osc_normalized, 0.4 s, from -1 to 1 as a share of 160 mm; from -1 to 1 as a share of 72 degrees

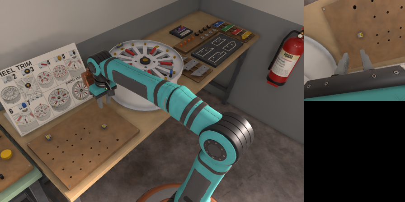R 567 32 125, 0 0 -100, -3 100 0, 32. Base. Camera -105 459 919, 48 -53 -70, -69 -72 8

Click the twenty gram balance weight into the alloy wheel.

[-0.122, 0.131, -0.379, 0.004, 0.001, 0.080, 0.41, 0.000, 0.000, 0.000]
